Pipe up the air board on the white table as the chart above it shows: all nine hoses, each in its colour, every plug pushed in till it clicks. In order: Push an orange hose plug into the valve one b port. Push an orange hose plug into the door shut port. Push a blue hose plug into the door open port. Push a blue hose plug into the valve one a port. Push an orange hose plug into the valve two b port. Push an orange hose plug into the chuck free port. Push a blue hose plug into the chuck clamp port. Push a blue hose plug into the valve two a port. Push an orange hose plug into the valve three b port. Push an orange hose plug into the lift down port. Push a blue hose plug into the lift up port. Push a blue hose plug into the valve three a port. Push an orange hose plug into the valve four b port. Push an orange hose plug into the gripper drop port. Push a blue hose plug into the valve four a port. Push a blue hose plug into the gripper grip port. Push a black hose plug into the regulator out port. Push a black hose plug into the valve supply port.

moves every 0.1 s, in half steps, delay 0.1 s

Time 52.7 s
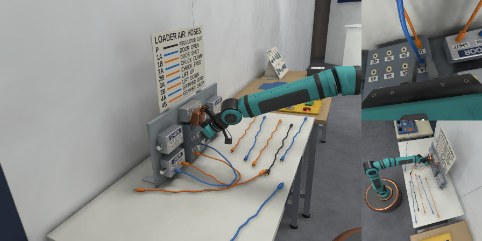C520 R508633527439571536450500413024

R578446452500524500500
R597452436500532500500
R605458430500534500500
R608466425500536500500
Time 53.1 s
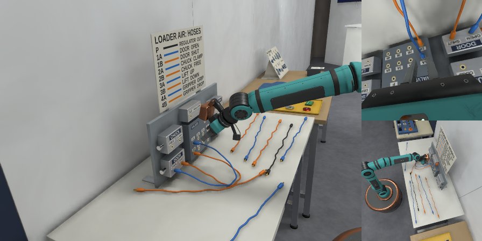C520 R521625519444571543439500421024

R609470421500536500500
R608470417500538500500
R605470415500538497500
R603468413500538497500
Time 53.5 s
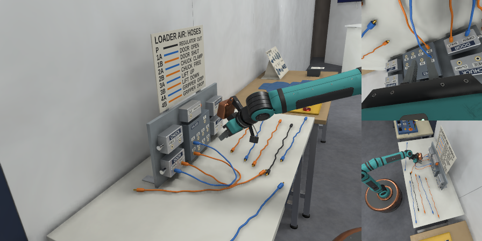C520 R539619505454570555423499436024

R600468411498538499500
R597468414498536499500
R591468420498534499500
R577476435499528497500
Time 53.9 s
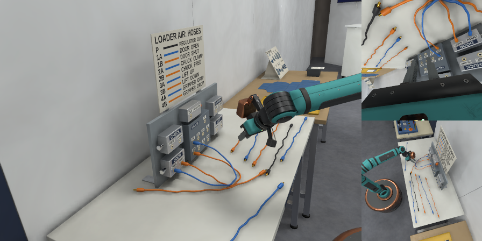C520 R558613489469570564410499456024

R560480449499522497500
R537490470
R519494486
hold
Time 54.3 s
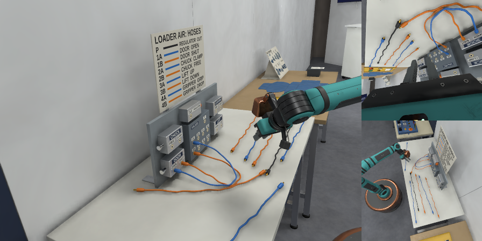C520 R566611482475571566406500465024

hold
R503498499500500500500
R503500499500502500500
R504510501500516500500
R506522502500532500500
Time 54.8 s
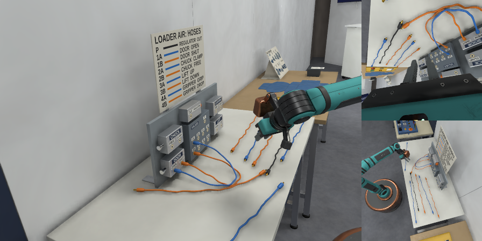C520 R566611482476571566406500466024

R507530504500542500500
R507534504500546500500
R509532504500548500500
R509534505500548500500
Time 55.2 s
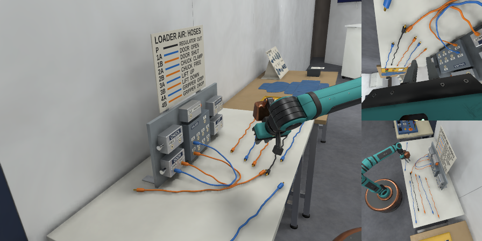C520 R567617483495571570400500493024

R510532505500548500500
R510534506500548500500
R510532505502548498500
R509532505500548498500
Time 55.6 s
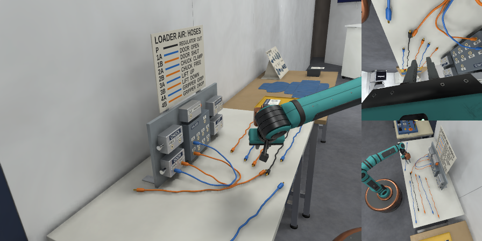C520 R568624484515571569402500522024

R509532504500546498500
R509534503500546500500
R510534505500546500500
R510532507500548500500
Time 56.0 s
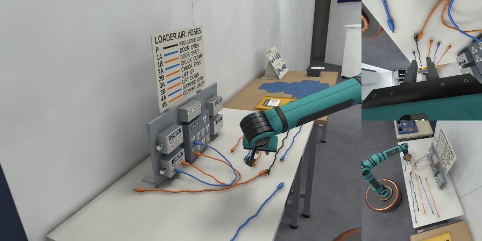C520 R569629484531571563410500544024

R510532506500548500500
R509532506500548500500
R509534506500548500500
R508532503499544498500
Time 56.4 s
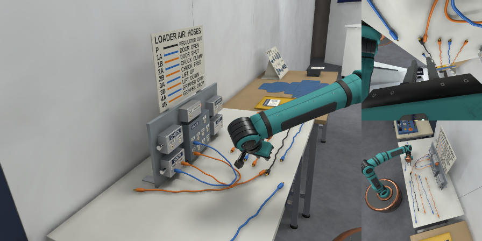C520 R571636485550571550429500571024

R506520503499532499500
R504508501
hold
hold
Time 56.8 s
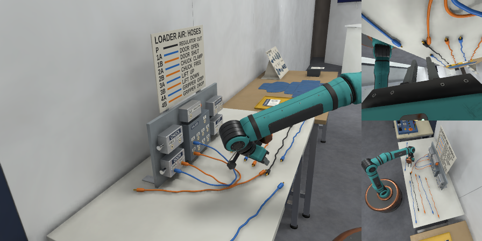C520 R571639486557571542440500580024

hold
R503498500
hold
hold
R504498501
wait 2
R504520525
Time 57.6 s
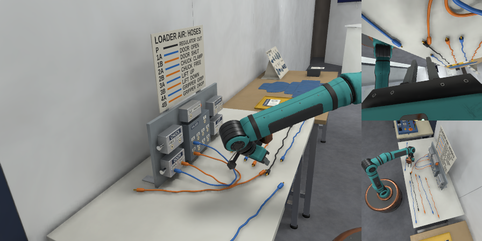C520 R571639486557571542440500580024

R504542548502498501500
R506568562
R506578555
R506574535500498500500
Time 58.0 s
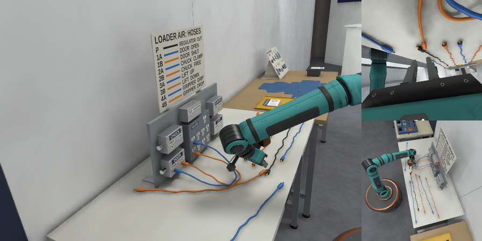C520 R572649495556571543439500579024

R504560518
R504542505
R503528502
R504516501
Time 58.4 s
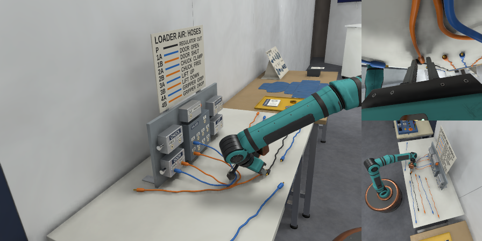C520 R572658497556570543439500579024

R506506505
R511500506
R515498509
hold
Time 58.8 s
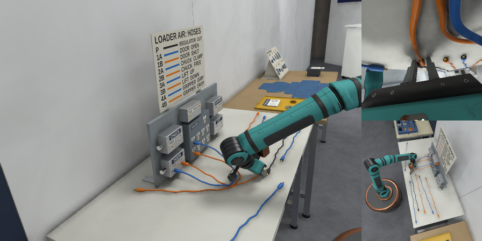C520 R573659498556571543439500579024

R508498506
R503498502
hold
hold
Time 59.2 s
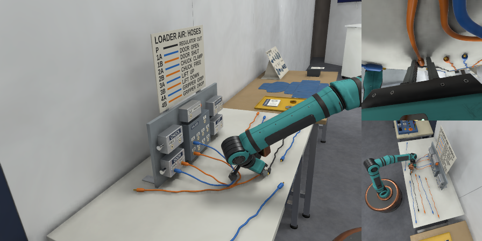C520 R574659498556571543439500579024

hold
R503498500500500500476
hold
hold
hold
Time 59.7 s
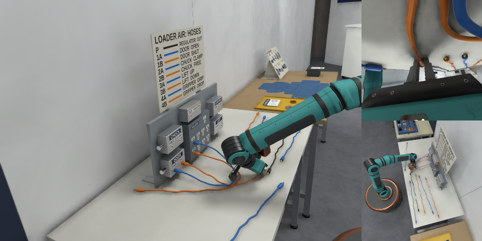C520 R574659498556570543439500579014

R504486498500498500500
R506462492500492500500
R514438475500484500500
R523422452502472501500
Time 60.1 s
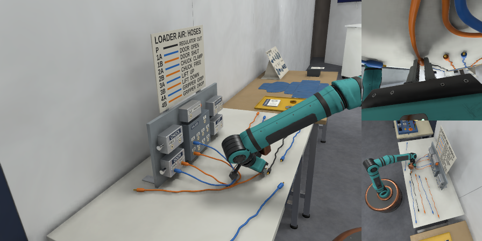C520 R575653496554570547434500575014

R532416428502462501500
R537416415500456500500
R541416410499456501500
R542418410498456501500
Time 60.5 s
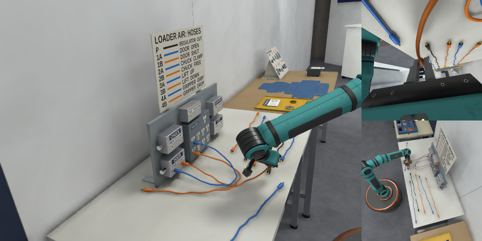C520 R580640483542570558419500559014

R543416409498456501500
R545416410499454498500
R546414413499454498500
R546410418500454500500
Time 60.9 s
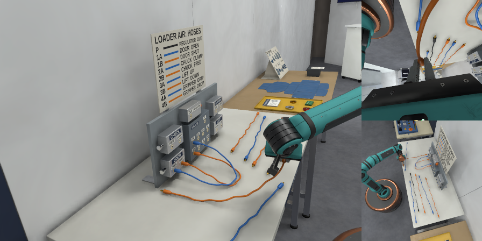C520 R588624466522570568405500531014

R542404435500454500500
R533396463498454501500
R512410510498454500500
R487438561498456500500
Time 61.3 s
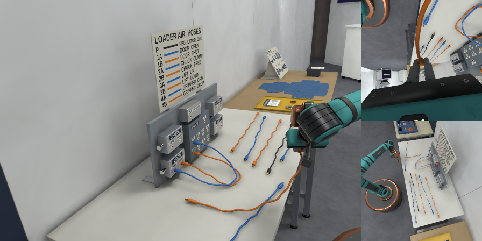C520 R592609460505571570400500507014

R463472597500454500500
R449496613502454500500
R444512613502452502500
R440522611502452502500
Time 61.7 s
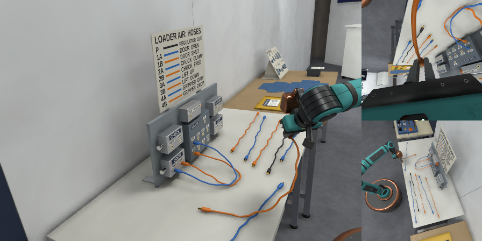C520 R583607480485571568403501477014

R438530610502452502500
R436536607501452502500
R433540602501454503500
R431544599501454503500
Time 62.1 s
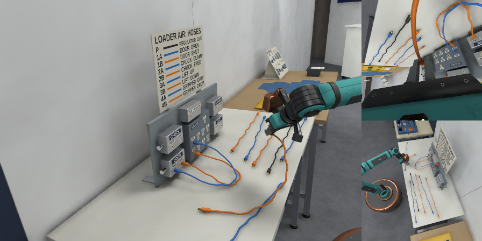C520 R572614498466571562413501451014

R428546596501454503500
R425552593501452503500
R422556590500452503500
R419560584500454503500
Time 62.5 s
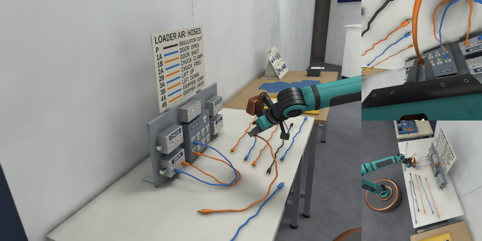C520 R559623514450571549430501429014

R417562579500456503500
R415564573500458503500
R410568567500466503500
R405572560
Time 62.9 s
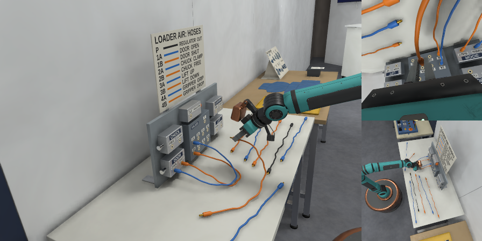C520 R546633525440571537447500415014

R401574550500492500500
R401568540
R407556531
R420538526
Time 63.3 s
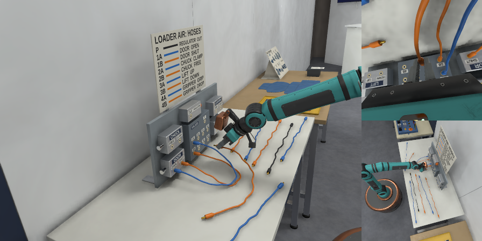C520 R526646533439571535450500413014

R439520522
R458506520
R476502514
R489498509
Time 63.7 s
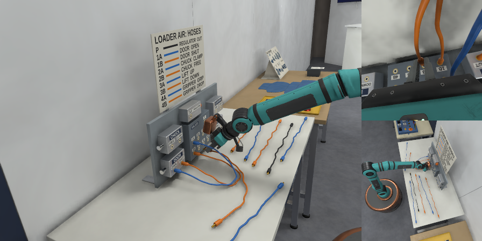C520 R519648536439571535450500413014

hold
hold
hold
hold
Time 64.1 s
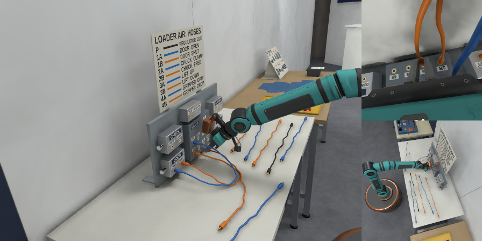C520 R519648536439571535450500413014

R498498501498498497500
R495498503495498496500
R491500505495500496500
R490498506
R490496506
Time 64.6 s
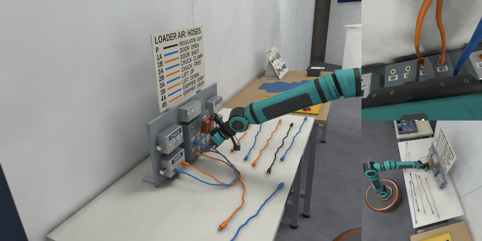C520 R517649537441573534450499413014

R490496506
R491496508
R491498508
R489498509
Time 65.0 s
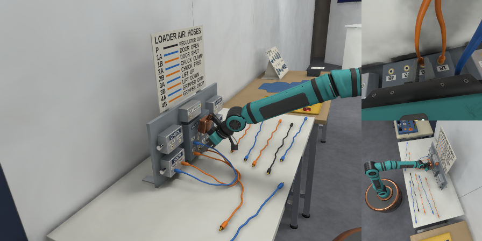C520 R515648538441573534450499413014

R489498509
R487498510
R487498510
R485500511
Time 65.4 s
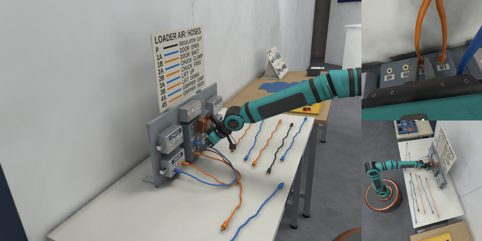C520 R514648539441574533450500413014

R484500512
R504498500499500498500
R504498500499500498500
hold
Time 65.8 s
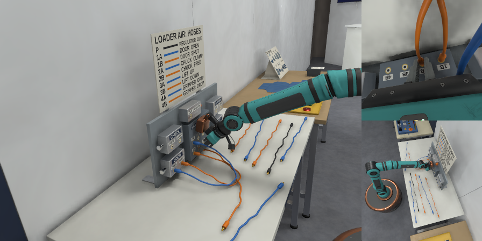C520 R513648539440573534451499413014

hold
hold
hold
R504498500500500500514
R506500499500500500511
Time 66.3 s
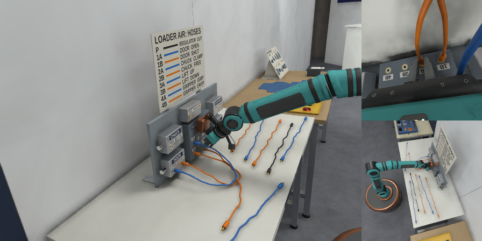C520 R513648539440573534451499413014

R508498498
R510494494
R516478491
R525458483500496500500
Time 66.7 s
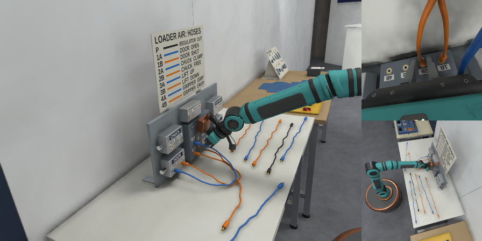C520 R514648539440573534451500413025

R536432466500484500500
R544412448500470500500
R546404425500460500500
R543408409501456502500
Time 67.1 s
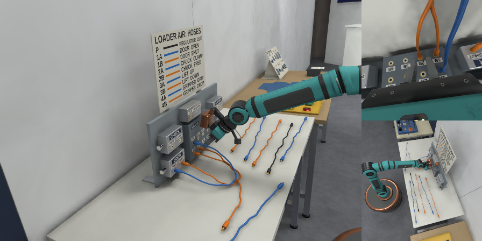C520 R520637533437573527460500408025

R536420391501456502500
R532434378501454502500
R524456368499454502500
R519476362498452502500
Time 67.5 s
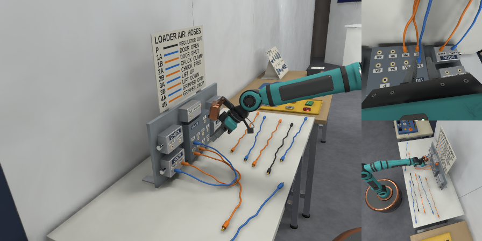C520 R526624514432572511485501401025

R514498357498454500500
R509514357498452500500
R505528358498454500500
R503536360498452502500
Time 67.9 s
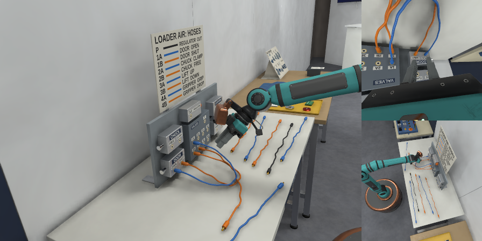C520 R528624490431572491513500401025

R503538359498454502500
R503534361498454501500
R506526364498456501500
R507516374497458501500
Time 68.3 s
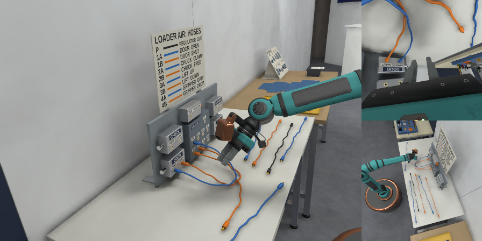C520 R528630466435571473539500408025

R510506395497464501500
R511500420497472501500
R508498451
hold
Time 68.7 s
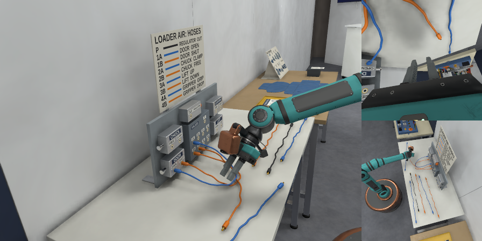C520 R529631449441571460556500417025

hold
hold
hold
R496514471500486500500
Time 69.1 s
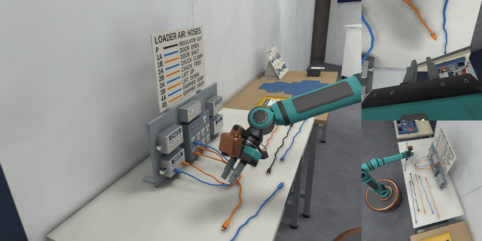C520 R529632447442570459557500418025

R489534439500474500500
R483558411500462500500
R482574404500456500500
R487584416500456500500
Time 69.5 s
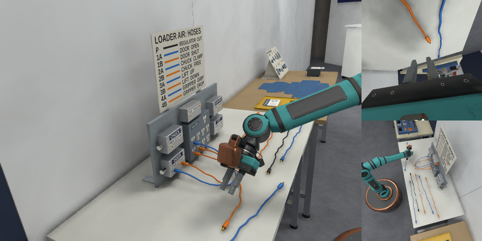C520 R527640435451571449572500430025

R489590435500458500500
R495580460500470500500
R499564478500480500500
R502544492
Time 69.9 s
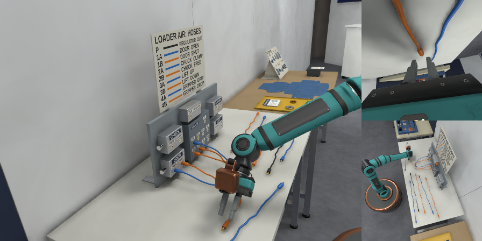C520 R525655426462571441584500446025

R503530498
R503516501
hold
hold
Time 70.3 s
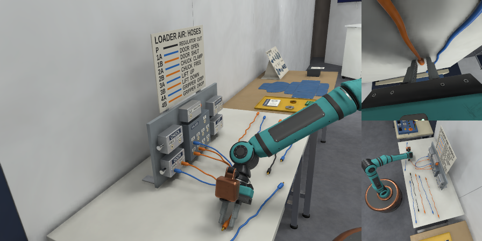C520 R525659426463571440585500447025

hold
hold
hold
R501496502
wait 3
R502496499498500501476
hold
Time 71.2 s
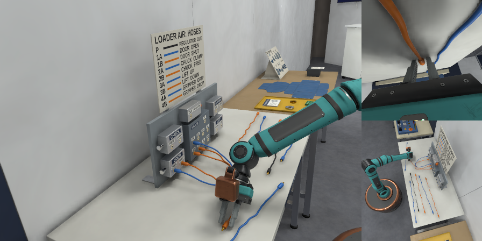C520 R525659426463571440585500447025

hold
R503498501
R503494501
R502474503500506500500
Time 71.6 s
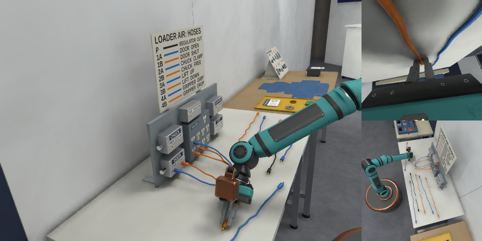C520 R525659426463570440585500447014

R501452506500514500500
R496436519500526500500
R491432533500536500500
R482436547501544502500
